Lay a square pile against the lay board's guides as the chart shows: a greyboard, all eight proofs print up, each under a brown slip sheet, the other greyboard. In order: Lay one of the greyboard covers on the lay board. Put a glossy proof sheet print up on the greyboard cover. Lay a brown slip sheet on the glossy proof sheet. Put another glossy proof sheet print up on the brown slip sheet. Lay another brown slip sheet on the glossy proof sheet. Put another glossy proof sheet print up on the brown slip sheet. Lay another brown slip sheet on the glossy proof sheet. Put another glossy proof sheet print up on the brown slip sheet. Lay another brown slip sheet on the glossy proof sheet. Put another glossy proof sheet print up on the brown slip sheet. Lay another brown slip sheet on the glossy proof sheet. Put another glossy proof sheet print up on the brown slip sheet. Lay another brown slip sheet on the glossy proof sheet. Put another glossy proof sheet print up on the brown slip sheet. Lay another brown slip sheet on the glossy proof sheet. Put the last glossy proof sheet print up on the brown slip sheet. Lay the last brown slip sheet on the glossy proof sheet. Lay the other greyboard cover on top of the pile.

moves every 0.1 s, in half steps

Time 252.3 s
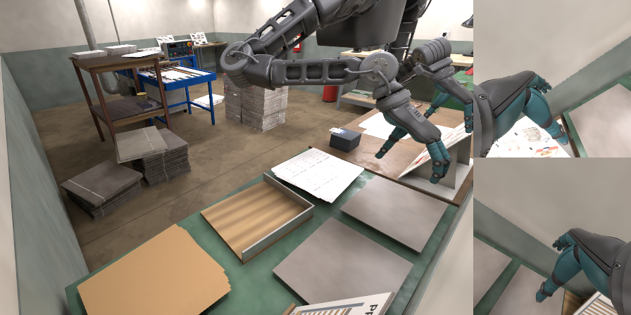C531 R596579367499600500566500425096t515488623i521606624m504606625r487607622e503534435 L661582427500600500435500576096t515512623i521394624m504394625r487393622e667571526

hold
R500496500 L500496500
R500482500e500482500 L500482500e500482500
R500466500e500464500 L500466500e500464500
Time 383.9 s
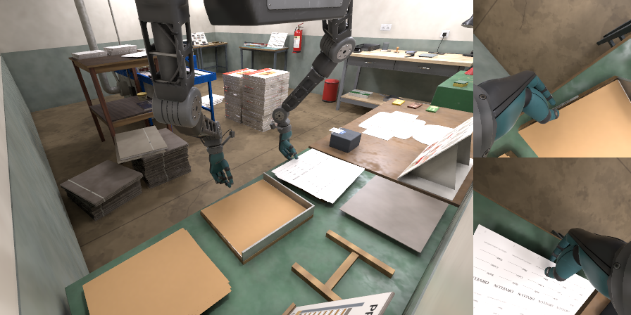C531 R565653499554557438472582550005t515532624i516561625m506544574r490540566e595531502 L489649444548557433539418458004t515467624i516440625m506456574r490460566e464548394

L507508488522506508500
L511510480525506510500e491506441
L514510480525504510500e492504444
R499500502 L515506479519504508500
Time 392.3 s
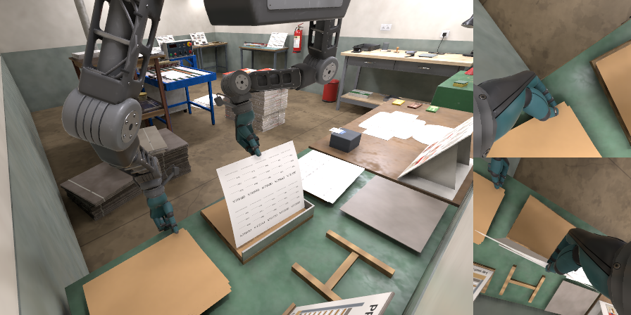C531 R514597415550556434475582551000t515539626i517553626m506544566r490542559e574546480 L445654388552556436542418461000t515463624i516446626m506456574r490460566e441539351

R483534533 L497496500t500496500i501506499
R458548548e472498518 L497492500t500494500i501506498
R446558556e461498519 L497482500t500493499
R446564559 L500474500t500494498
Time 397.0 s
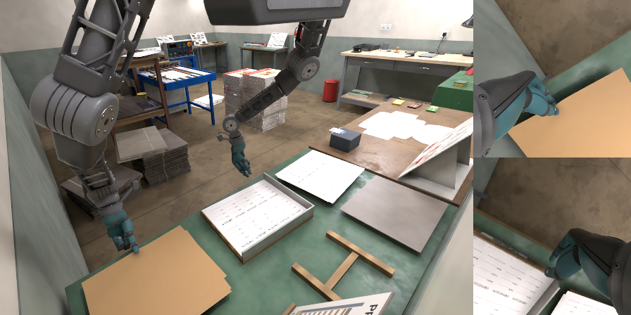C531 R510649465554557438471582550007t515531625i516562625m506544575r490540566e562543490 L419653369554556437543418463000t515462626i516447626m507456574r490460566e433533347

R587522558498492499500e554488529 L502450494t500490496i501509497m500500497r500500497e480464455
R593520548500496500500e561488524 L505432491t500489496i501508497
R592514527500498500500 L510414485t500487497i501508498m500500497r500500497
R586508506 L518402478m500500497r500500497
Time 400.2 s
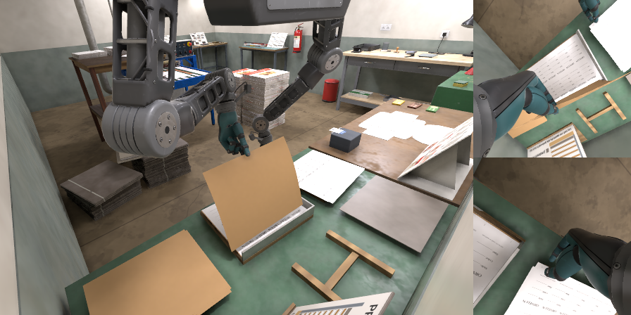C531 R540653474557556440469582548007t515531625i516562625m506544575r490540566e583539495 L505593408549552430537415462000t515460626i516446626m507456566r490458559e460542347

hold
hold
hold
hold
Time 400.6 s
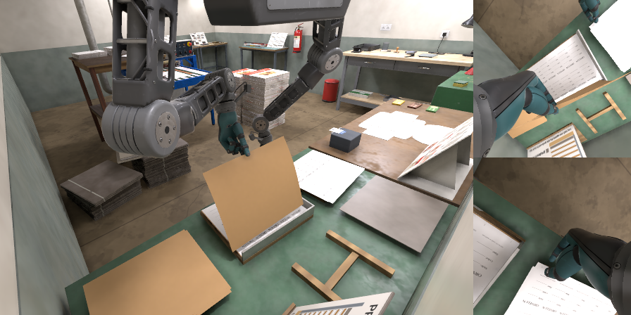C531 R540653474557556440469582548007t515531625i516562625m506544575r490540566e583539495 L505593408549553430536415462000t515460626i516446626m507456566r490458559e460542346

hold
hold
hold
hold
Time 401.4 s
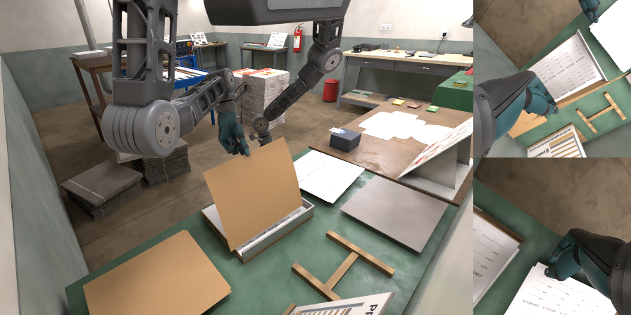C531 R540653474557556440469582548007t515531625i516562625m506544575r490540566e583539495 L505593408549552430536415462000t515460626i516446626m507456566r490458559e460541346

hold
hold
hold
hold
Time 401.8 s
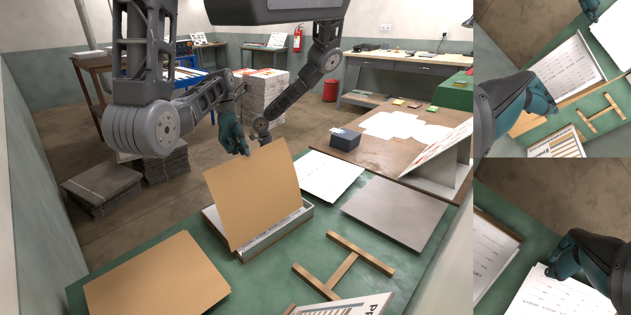C531 R540653474557556440469582548007t515531625i516562625m506544575r490540566e583539495 L505593408549553430536415462000t515460626i516446626m507456566r490458559e460541346

hold
hold
hold
hold
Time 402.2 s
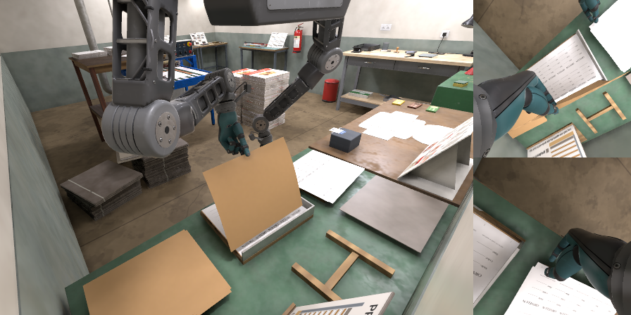C531 R540653474557556440469582548007t515531625i516562625m506544575r490540566e583539495 L505593408549553430536415462000t515460626i516446626m507456566r490458559e460541346

hold
hold
hold
hold
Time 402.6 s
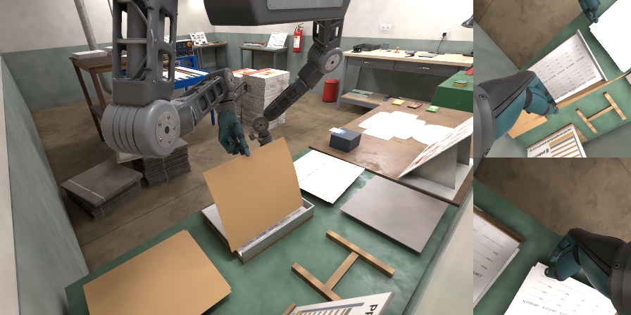C531 R540653474557556440469582548007t515531625i516562625m506544575r490540566e583539495 L505593408549553430536415462000t515460626i516446626m507456566r490458559e460541346

hold
hold
hold
R505500494t500506500i500496501 L510508503503500503500
R509500489 L521516507506500505500
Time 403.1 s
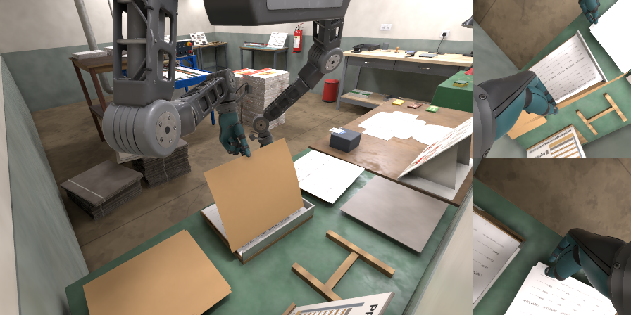C531 R541653473557556440469582548002t515535625i516560626m506544575r490540566e583539495 L507595408548555431538417460000t515460626i516446626m507456566r490458559e461542347

Rt500506500i500495500 L530516511506500505500
Rt500506500i501493500 L532514518
Rt500505500i501493500 L526514522
R500500500i501494499 L516518521
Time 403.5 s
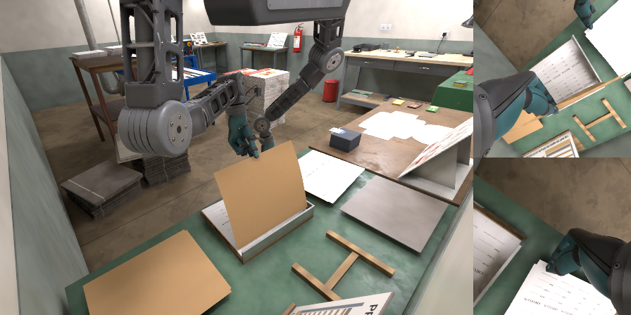C531 R541653473557556440469582548000t515539625i516554626m506544575r490540566e584539495 L513597412547556432539418459000t515460626i516446626m507456566r490458559e464543350

Rt500507498i501492498m500500498r500500499 L488534534
Rt500508497i501491497m500500497r500500497 L462548549501498498500
R499496502m500500497 L448556560
R499492502m500500497r500500497 L449562562
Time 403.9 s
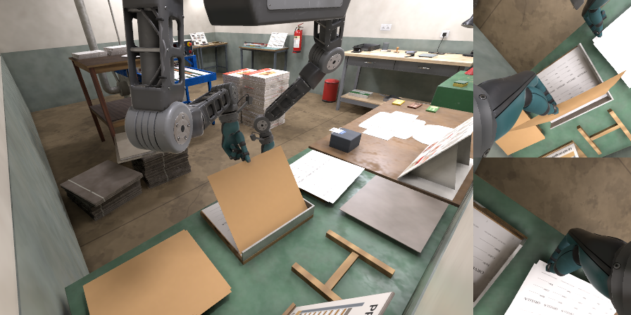C531 R541653473557556440469582548000t515540625i516553626m506544572r490540563e584539495 L505608422548556432539417459000t515460626i516446626m507456566r490458559e463546358

R499484502t500508498m500500497r500500497 L454570558
R500474500m500500497 L461580551
R503464497m500500497r500501498 L468588541
R505458497m500500497 L476594535
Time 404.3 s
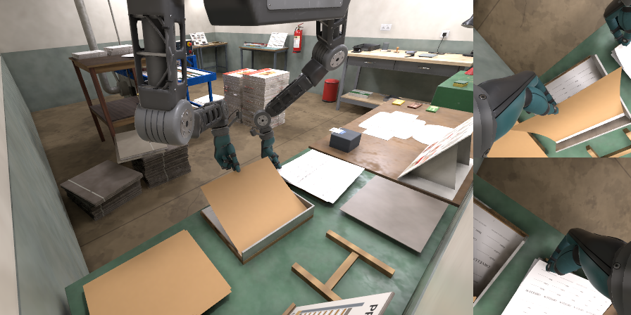C531 R541646473557557441469582548000t515541625i516553626m506544568r490541560e587537497 L497626432548556432538417459000t515460626i516446626m507456566r490458559e462548370

R505458497r500501499 L483592527
R503462497 L486588520
R496476502 L492574509
R491488508 L500558503
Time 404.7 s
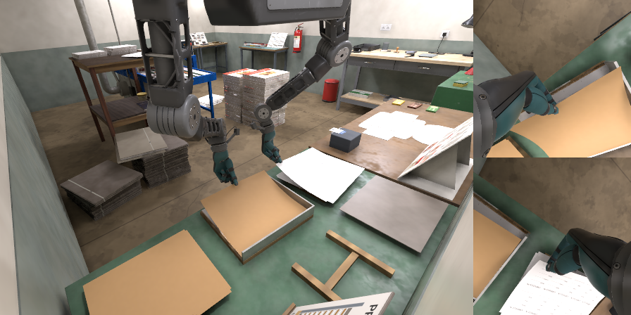C531 R541640473557557441469582548000t515541625i516553626m506544566r490542559e592534500 L494644436548556432538417459000t515460626i516446626m507456566r490458559e464549382

R488496511 L503544500
R490498512 L503532500
R494500508 L503518500
hold
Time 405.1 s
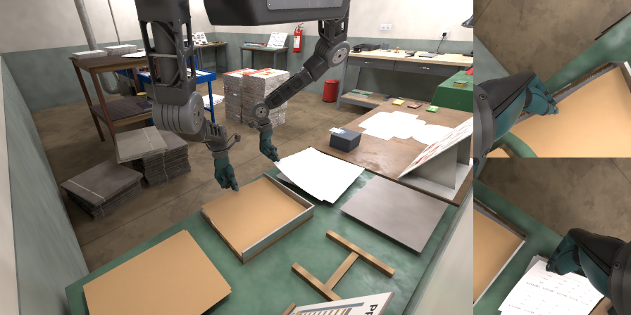C531 R539639475557556440469582548000t515541625i516553626m506544566r490542559e590534500 L495650436547556432539418459000t515460626i516446626m507456566r490458559e466549386

hold
hold
hold
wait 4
R499512502t500506498i501494498m500500501 L503498500t501492497i502510497m500500501r500500501
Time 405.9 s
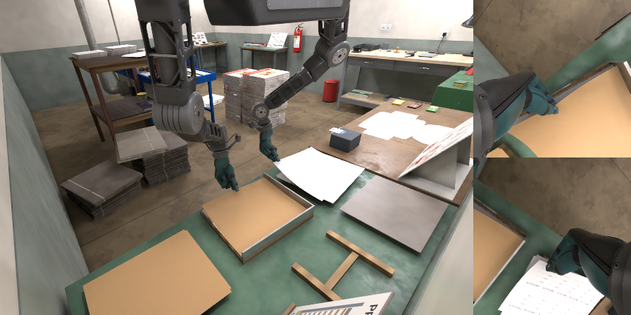C531 R540640475557556440469582548000t515541625i516553626m506544566r490542559e590534500 L495650436547557433539418458000t515460626i516446626m507456566r490458559e466549386

R497528503t500500499i500500499m500500503r500499503 L503496500t500498498i500503498m500500503r500501503
R496550505t500494499i499506499m500500506r500499505 L500496500t500505498i500496499m500500506r500501505
R501564511t500492500i499508500m500500506r500499506 L497496503t500505499i499489501m500500506r500501506
R523552529t500492500i499508500m500499504e478508498 L494498508t500505499i499491499m500500505
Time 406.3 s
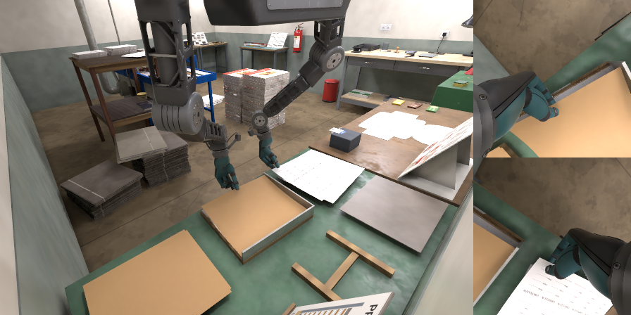C531 R540651477557556440469582548002t515534624i516559625m506544573r490540565e584538497 L495649436547557433539418458001t515465624i516441626m507456573r490460565e466549385

R546530548t500496500i500504500m500500502 L491500514i499495499
R566512565i500501500 L489500522i500500499
R577504564502502501500 L485500524
R575500557502504501500 L482498524
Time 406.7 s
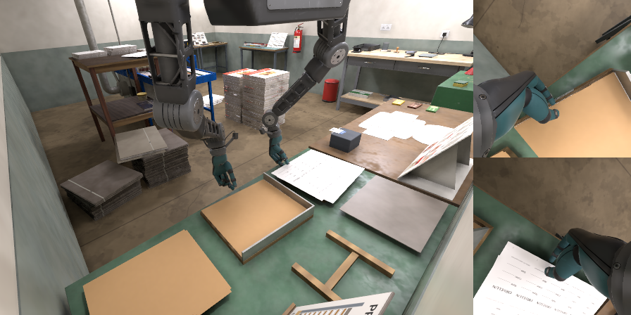C531 R554653490557557440470582549006t515532624i516562626m506544574r490540566e589535500 L492649440547557433539418458004t515467624i516439625m507456575r490460566e465549389

R564500548500504500500 L485498521
R545500530500504500500 L487500515
R530500520 L492500509
R515500510 L497500503
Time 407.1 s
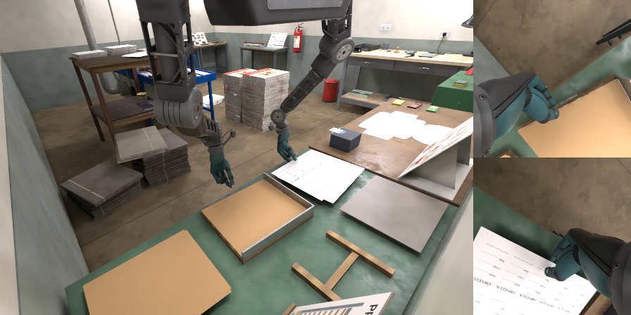C531 R563653496555557439471582549006t515532624i516562626m506544574r490540566e594531502 L490649443547557433539418458004t515467624i516439625m507456575r490460566e465548393

L499500502
hold
hold
R500500500
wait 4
L497500500
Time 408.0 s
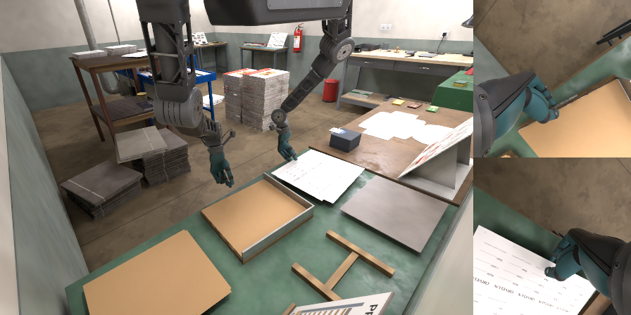C531 R563653496555557439471582549006t515532624i516562626m506544574r490540566e595531502 L490649444547557433539418458004t515467624i516439625m507456575r490460566e465548393

hold
hold
hold
R497500500t500505500i501495500 L488500498t500502500i499498500
R494500501 L470500496e478498495
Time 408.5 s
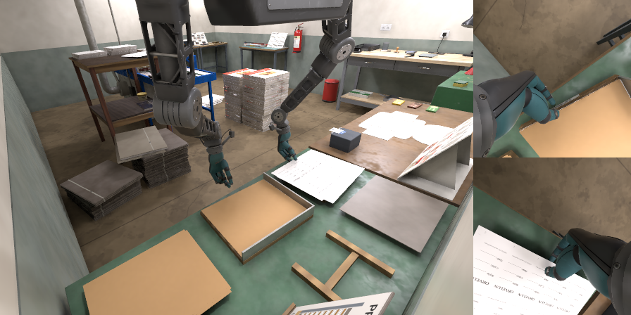C531 R563653496555557439471582549002t515534624i516559626m506544574r490540566e595531502 L488649443547557432539418458006t515468624i515439625m507456575r490460566e464548393

Ri500494500 L448500491500498500500
Rt500504500i500495500 L433500487
Rt500504500i501494500 L425500472500496500500
R500498500t500504500i501494499 L416500457500496500500
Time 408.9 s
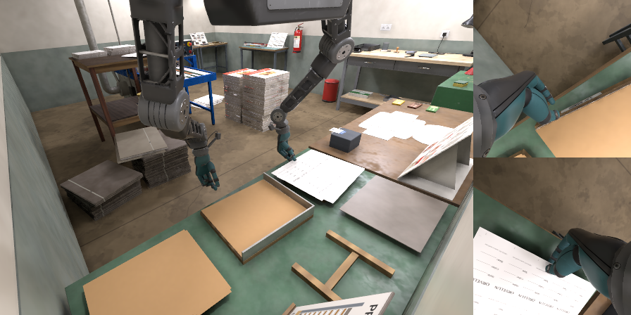C531 R563653496555557439471582549000t515538625i517554626m506544574r490540566e594531502 L473649439549557434540418459007t515469624i515438625m507456575r490460566e457548389

R501486498t500505500i501493498 L423504436
R501470498t500507500i501493498 L436506424500498500500
R505450497 L455510413
R506432492t500507498r500500499 L461512409500498500500
